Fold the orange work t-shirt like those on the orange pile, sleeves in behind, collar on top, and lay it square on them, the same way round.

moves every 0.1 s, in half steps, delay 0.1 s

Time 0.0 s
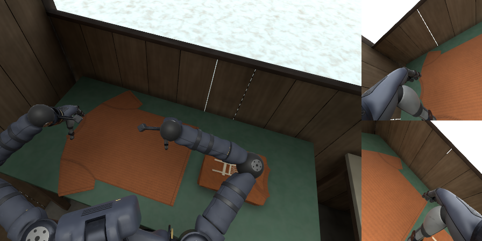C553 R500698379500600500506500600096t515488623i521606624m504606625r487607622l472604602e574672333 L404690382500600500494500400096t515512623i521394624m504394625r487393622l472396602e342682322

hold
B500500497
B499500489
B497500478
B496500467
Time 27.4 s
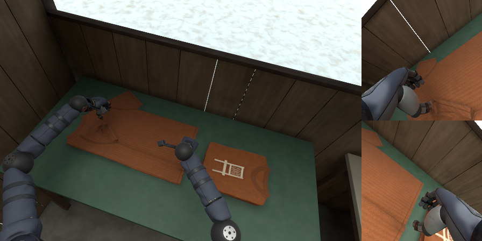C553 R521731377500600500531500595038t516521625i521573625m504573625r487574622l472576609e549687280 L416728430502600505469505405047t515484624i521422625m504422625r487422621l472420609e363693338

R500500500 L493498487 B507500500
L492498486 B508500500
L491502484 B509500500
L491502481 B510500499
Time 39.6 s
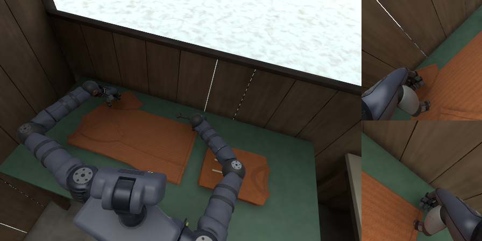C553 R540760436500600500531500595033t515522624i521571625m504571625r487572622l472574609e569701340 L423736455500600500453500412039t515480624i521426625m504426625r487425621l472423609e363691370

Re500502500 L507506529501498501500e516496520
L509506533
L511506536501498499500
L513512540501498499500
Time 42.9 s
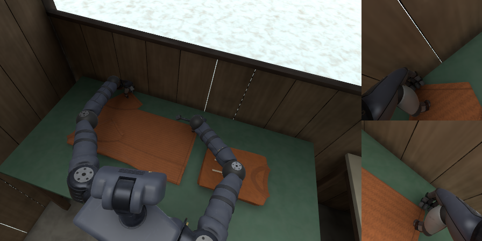C553 R540763436500600502530498595033t515522624i521571625m504571625r487572622l472574609e569703340 L435763498501600502464502407039t515480624i521426625m504426625r487425621l472423609e408705399

R500508497 L500508500
R500504500
L500500500
hold
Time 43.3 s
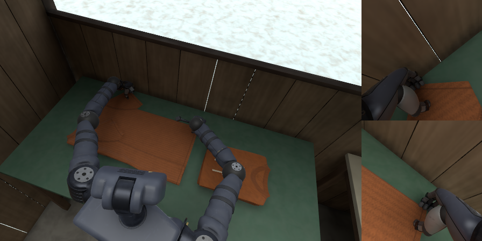C553 R540764435500600502531498595033t515522624i521571625m504571625r487572622l472574609e569704339 L435764499501600502464502407039t515480624i521426625m504426625r487425621l472423609e408705399

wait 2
R501502499 L500502500
R501506499
R500508500 L501504499
R500508500
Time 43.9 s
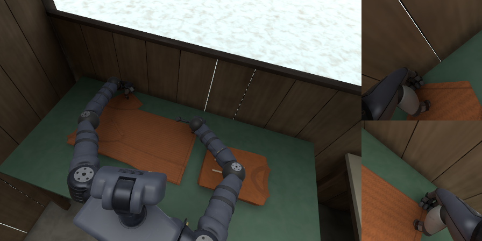C553 R540765435500600502531498595033t515522624i521571625m504571625r487572622l472574609e569704339 L435765499501600502464502407039t515480624i521426625m504426625r487425621l472423609e409705399

L500504500
R500510500
L501504501
L500506500
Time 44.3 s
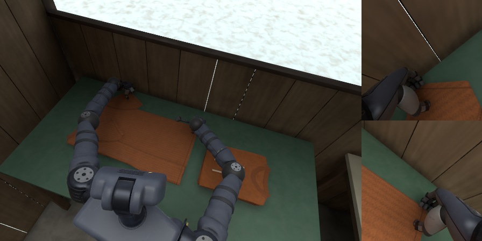C553 R540765436500600502531498595034t515522624i521571625m504571625r487572622l472574609e569705340 L435765498501600502464502407039t515480624i521426625m504426625r487425621l472423609e409706399

hold
Rt500501501
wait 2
Lt500501501
Lt500502501
Rt500506500i500497500m500496500r500496500l500496500 Lt500497500i500503500m500504500r500504500l500504500
R500510497i500496500r500495500l500495500 L499508499t500495500i500504500m500505500r500505500l500505500
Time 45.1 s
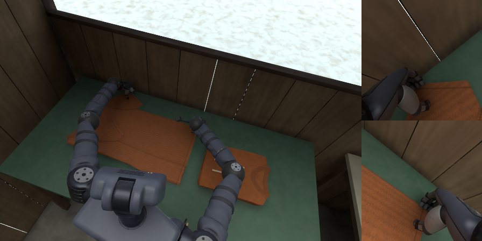C553 R540765435500600502531498595033t515523625i521571625m504571625r487572622l472574609e569705340 L435765498501600502464502407039t515480625i521426625m504426625r487425621l472423609e409706399

R500510494t500507499i500496500m500495500r500495500l500495500 L497508497t500495500i500504500r500505500l500505500
R500510494t500507499i500496500m500495500r500495500l500495500 L497508497t500495500i500504500m500505500r500505500l500505500
R500510497i500496500m500495500r500495500l500495500 L499508496t500495500i500504500m500505500r500505500l501505500
R499510496t500504500i500496500m500495500r500495500l500495500 L499508496t500495500i500504500m500505500r500505500l501505500
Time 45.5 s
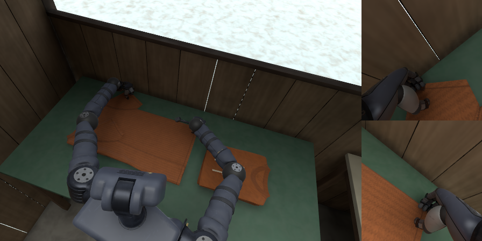C553 R540765434500600502530498595023t515528624i521566625m504565625r487566622l472568609e570705339 L435765498501600502464502407030t515476625i521431625m504431625r487431621l472429609e407706398

R500510494t500504500i500496500m500495500r500495500l500495500 L497508494t500495500i500504500m500505500r500505500l500505500
R500510494t501503500i500496500m500495500r500495500l500495500 L497508494t500495500i500504500m500505500r500505500l500505500
R500510494t500504500i500496500m500495500r500495500l500495500 L497508494t500495500i500504500m500505500r500505500l500505500
R500510494i500496500m500495500r500495500l501495500 L497508497t500495500i500504500m500505500r500505500l500505500
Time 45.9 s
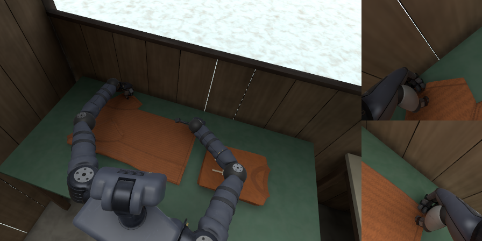C553 R539765433500600502531498595011t515534624i521561625m504559625r487559622l472561609e571705338 L434765496501600502464502407017t514469624i521436625m504438625r487438621l472436609e403706397

R497510494t500503500i500495500m500495500r500495500l501495500 L496508496t501495500i500504500m500505500r500505500l500505500
R499510496t500503500i500495500m500495500r500495500l500495500 L497508494t500495500i500504500m500505500r500505500l500505500
R500510497t500503500i500495500m500495500r500495500l500495500 L497508494t500495500i500504500m500505500r500505500l500506500
R500510497i500495500m500495500r500495500l500495500 L499508496t500495500i500504500m500505500r500505500l500506500
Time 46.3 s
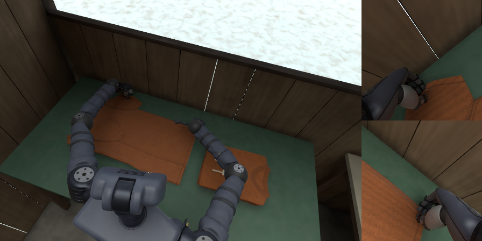C553 R539765432500600503531497595002t515537624i521556625m504553625r487553622l472555609e572704338 L434765495501600502464502407008t515464625i521440625m504443625r487444622l472442609e402706397

Rt500504500i500495500m500495500r500495500l500495500 L497508497t501495500i500504500m500505500r500505500l500506500
R501512499t500505500i500494499m500499499 Lt501494500i500505500m500505500r500505500l500506500
Rt500505500i500493498m500500499 Lt500493500i500505500m500505500r500505500
Rt502519493i499488496m500493497 Li500506500m500506500
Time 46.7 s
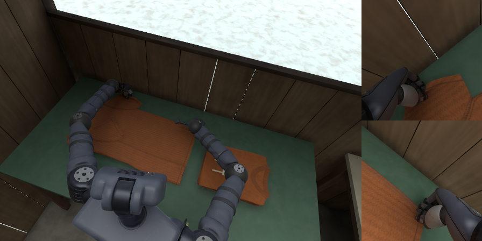C553 R539765432500600503531497595000t515537625i521552626m504551626r487548622l472549609e572704338 L434765494501600502464503407000t515461625i521445626m504448626r487450622l472449610e400705396

R501512499t504534483i498480491m501487495 Lt500498499i500507499m500502499
Rt507545472i497472486m501484492 Lt500496498m501503498
Rm501485492 Lt502475491i499512495m501507496
Rt507545472 L500508500t505458481i498520491m501512494
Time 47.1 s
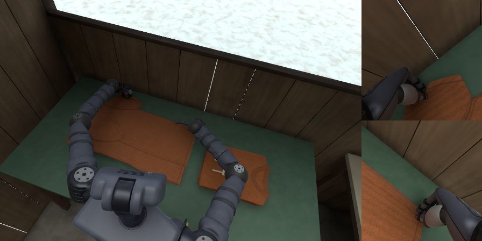C553 R539765432500600503531497595000t515538625i521552626m505550626r487547622l472549609e572704338 L434765494501600502464503407000t514461626i521448626m504449626r487453622l472451609e400705396

Rt507546472i497472486m500485492 Lt508447470i497526486m501515492
Ri497472485 L499508501
hold
Ri496472485
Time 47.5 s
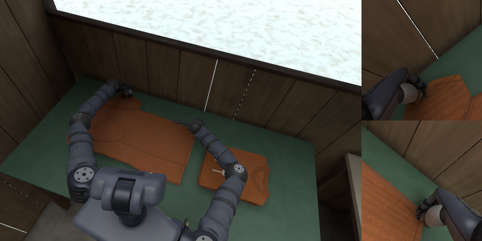C553 R539765432500600503530497595000t515538625i521552626m504549626r487547622l472549609e572704338 L433765494501600502464503407000t516457626i522445627m504450626r487453622l472451609e400705396

L501508501499500501500
hold
R501508499 L500502497
R500506497 L499494493499500501500
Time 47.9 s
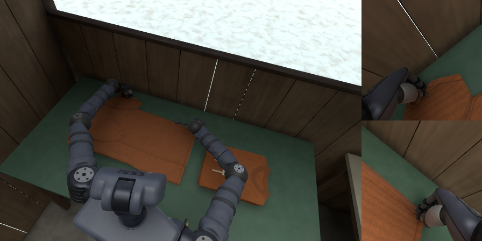C553 R539765432500600503530497595000t515539625i522552626m504549626r487547622l472549609e572704338 L433765494501600502465502407000t516457625i523445627m505450626r487453622l472451609e400705396

R499502496 L498486489
R499498493499500499500 L495476486499500501500
R500494492t507545472 L495470483
R499492493 L494466481497500500500
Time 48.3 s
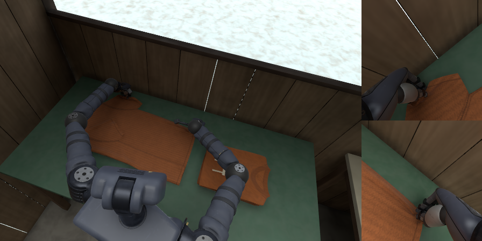C553 R539764431501600502531498595000t514540625i522551626m504550626r487547622l472549609e573704338 L432760491500600501465501406000t516457625i523445627m505449626r487453622l472451609e395703394

R499488493m501484491 L492466477
R498486491 L493462474499500501500
R498486489 L491460470
R496486487497500500500 L489460467
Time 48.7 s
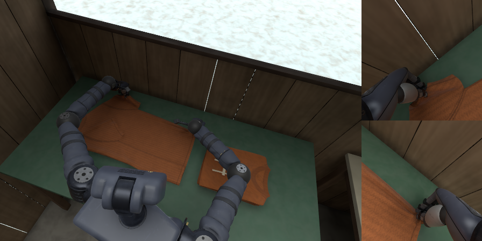C553 R538762429501600502530498595000t514540624i522551626m504550627r487547622l472549609e574703337 L431753486499600500465500407000t516457625i523445627m505449626r487453622l472451609e389700392

R496484487 L487458466
R496484487 L487458466500498500500
R496484484499500501500 L487462463
R495486483 L487464460499498499500
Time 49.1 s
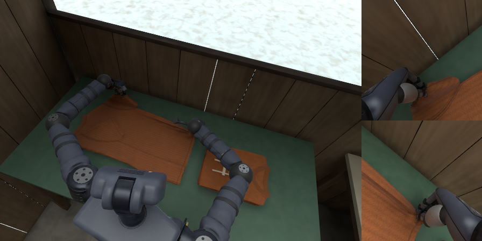C553 R537758426501600501531499595000t514540624i522551626m504550627r487547622l472549609e575701336 L428745479499600500466500406000t516457625i523445627m505449626r487453622l472451609e381697387

R495488483 L487470460
R495488486 L487474460
R496490484 L489478459500498500500
R495492483 L489480459
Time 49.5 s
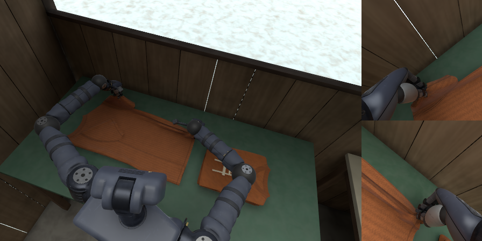C553 R536756423500600500531500595000t514540624i522551626m504550627r487547622l472549609e577699335 L425738470500600500466500406000t516457625i523445627m505449626r487453622l472451609e373694381

R495492483 L487484460499498501500
R495494483 L487488463499498501500
R496496484 L489490467
R496496487 L491492470499498499500
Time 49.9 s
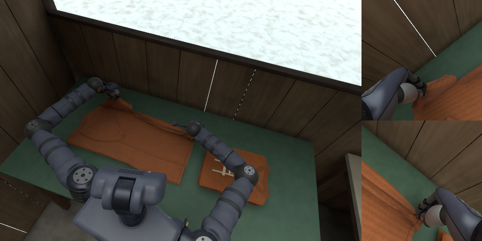C553 R535754419500600500531500595000t514540624i522551626m504550627r487547622l472549609e579698334 L422735462499600500468500405000t516457625i523445627m505449626r487453622l472451609e367692375

R496496490 L493494474
R496498490 L494496479500498500500
hold
R500500497 L500498497
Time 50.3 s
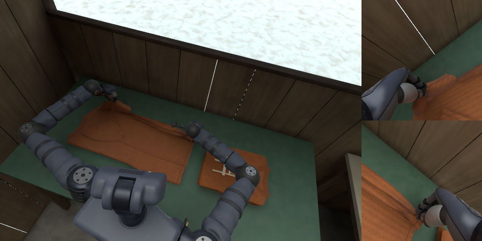C553 R534754417500600500531500595000t514540624i522551626m504550627r487547622l472549609e581698333 L421734456500600500470500405000t516457625i523445627m505449626r487453622l472451609e364691371

hold
hold
hold
hold
hold
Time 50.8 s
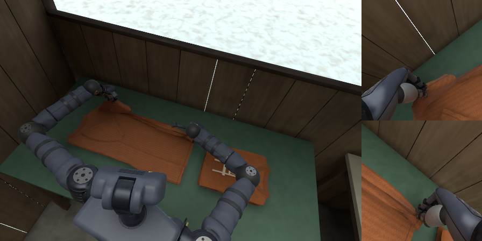C553 R534754417500600500531500595000t514540624i522551626m504550627r487547622l472549609e581698333 L421734456499600500470500405000t516457625i523445627m505449626r487453622l472451609e364691371

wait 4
R500498497 L498500491
R497498494 L495500483
R498496491 L494500479
R499494490 L491500476
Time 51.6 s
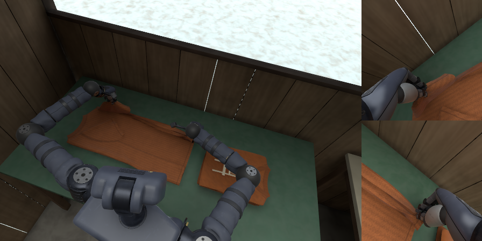C553 R534754416500600500530500595000t514540624i522551626m504550627r487547622l472549609e581697333 L420734454499600500469500405000t516457625i523445627m505449626r487453622l472451609e362691369

R498496489499502501500 L491500473
R496496487 L490502468
R496496487 L490504466
R496498487 L489504464499498499500
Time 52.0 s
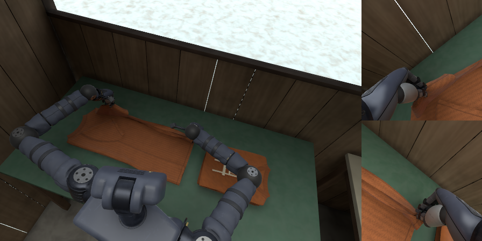C553 R533753414500600499531501595000t514541624i522551626m504550627r487547622l472549609e582697332 L418734448499600500470500405000t516457625i523445627m505449626r487453622l472451609e359690364

R495500486 L487506463
R496500487 L489508461
R495502486 L489512461500498500500
R496506484 L489516461
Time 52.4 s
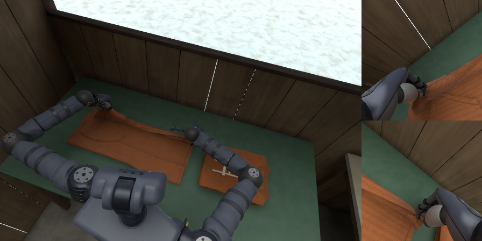C553 R532753411500600500531501595000t514541624i522551626m504550627r487547622l472549609e583697331 L416736440500600500471500404000t516457625i523445627m505449626r487453622l472451609e355688357

R496510484 L487524463500498500500e484498465
R496512487 L487530463500496500500e484498465
R496514487 L490532466e487496468
R496514487 L490534468e492496477
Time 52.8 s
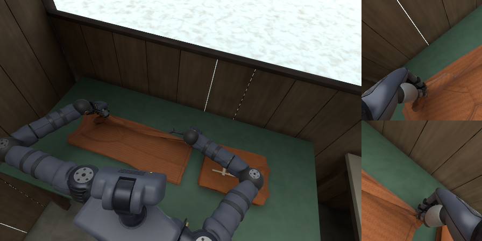C553 R531755408500600500531500595000t514541624i522551626m504550627r487547622l472549609e584698330 L413741432500600500473500404000t516457625i523445627m505449626r487453622l472451609e352687350

R498514489 L490536471499498501500
R499512493 L493532474
R497514494 L492534477500498500500
R497514494 L494532479
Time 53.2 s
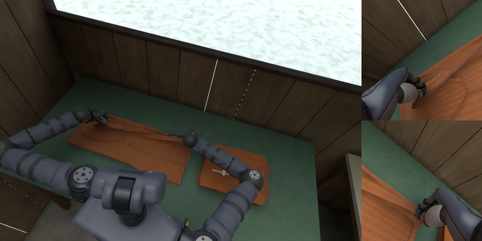C553 R531758406500600500531500595000t514541624i522551626m504550627r487547622l472549609e584699329 L411749426500600500474500403000t516457625i523445627m505449626r487453622l472451609e350686345

R497512494 L495530483500498500500
R499512496 L495530486
R500512497 L496528487
R500510497 L496524490
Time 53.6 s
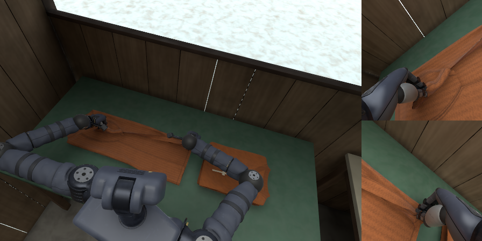C553 R530761405500600499531501595000t514541624i522551626m504550627r487547622l472549609e584701329 L410756422500600500475500403000t516457625i523445627m505449626r487453622l472451609e350686343

R500508497 L498520491
R500508497 L497516494500498500500
L500508497
hold
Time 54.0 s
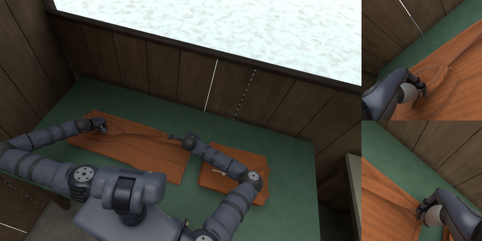C553 R530762404500600499531501595000t514541624i522551626m504550627r487547622l472549609e584702329 L409760421500600500476500403000t516457625i523445627m505449626r487453622l472451609e350685342

L500500500
R500500500
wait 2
R501500501 L500500500
R501500504 L500502500497500500500
R502500509
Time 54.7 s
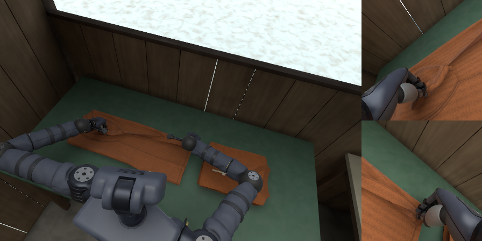C553 R530762405500600499531501595000t514540624i522551626m504550627r487547622l472549609e584702329 L409760420500600500476500403000t516457625i523445627m505449626r487453622l472451609e350685342

R504500510 L501504501
R504502510 L501504501499500501500
R502502509501498499500 L501504501496500501500
R501502507 L501504501
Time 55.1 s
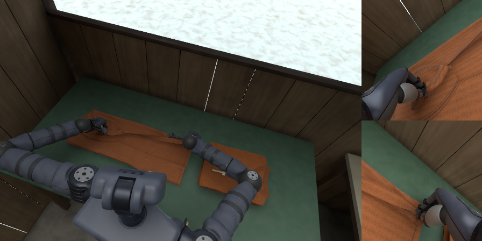C553 R531763407500600500531500595000t514540624i522551626m504550627r487547622l472549609e584702330 L409761421499600498476498403000t516457625i523445627m505449626r487453622l472451609e350686343

R503500506
hold
L500500500
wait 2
Rt507540477i496476488m501488492r500502500l500502500 L500500497499500501500t505457475i496525488m500512493r500497500l500497500
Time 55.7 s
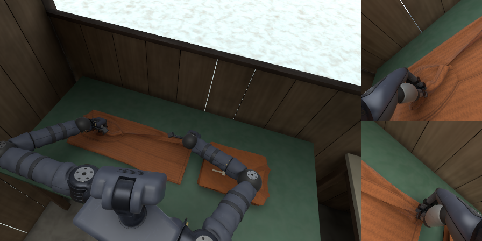C553 R531762408500600500530500595000t514540624i522551626m504550627r487547622l472549609e583702330 L409761421499600497476497403000t516457625i523445627m505449626r487453622l472451609e350686344

R500502497499500501500t503518491i498493496m500502497r499512501l498511501 L499500496t502481490i498508495m499498497r500492500l498490501
R500502494t501491499i499514500m500517500r499521501l499521501 L499500496t499511499i498488499m499485500r499475502l498477501
R497500494t501480500i499519500m500519499r499525501l501523500 L499500493497500500500t499523500i499482500m500482500r499475500l500480500
R497500494t501476501i499521499m500517499r501514499l502515499 L499500493t499529499i498482498m500483499r501482499l501486499
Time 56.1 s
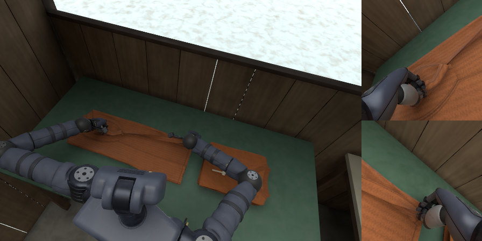C553 R531763407500600499531501595004t515540623i522558626m504559626r486562623l470564610e583702330 L409761420499600496476496403003t516458624i522439626m504441625r487437623l470436611e350686344

R499500496499500501500t500485501i499512499m500510499r501506499 L497502494t500519500i499489499m500487499l501492499
R499502496t500495500i500504499m500504500 L499502496499500501500t500507500i500497499m500493500r501498500l501494499
R499500496t500501500l500501500 L500500494m500497501
R499500496i500499500 L500500494497500500500t500499500i500501500
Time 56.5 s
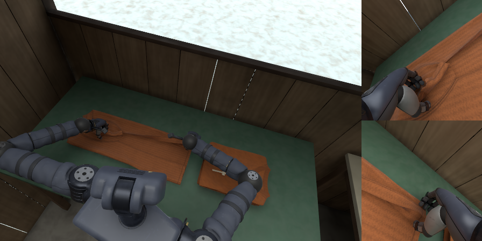C553 R530763406499600499531502595037t515520624i521573625m504572625r487572622l472574609e584702329 L409762419499600494476494403042t515482624i521425625m504426625r488426622l472424609e350685343

R499500496 L497500494i500501500
R499500496497502500500t500504500r500496500l500496500 L497500494499500501500
R500500494t500509499i500497500m500498500 L499500493499500501500
R499500496499500501500t501513497i500495499m500497499 L499500496
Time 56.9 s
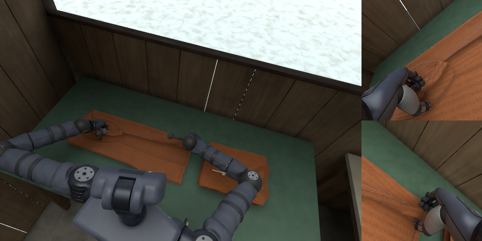C553 R530763405499600497531503595034t515523624i521572625m504572625r487570622l472572609e584702329 L408762417498600493476493403040t515481624i521426625m504425625r488425622l472423609e350685343

R499500496t501509498m500497499r500498500l500498500 L499500496497500500500
R497500494t500503500i500498500m500498500r500497500l500497500 L499500493
Rt500497501
R500500497i500501501 L500500497
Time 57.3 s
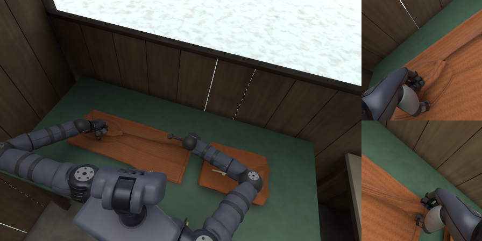C553 R530763404499600497531503595021t516533623i521568624m504569625r487567622l472569609e584702329 L408762416498600492476491403040t515481624i521426625m504425626r488425622l472423609e350685342

Rt500497501m500499500r500498500l500498500
Rt499498501
Rt499498501 L500500500
Rr500499500l500499500
hold
L499500499499500501500
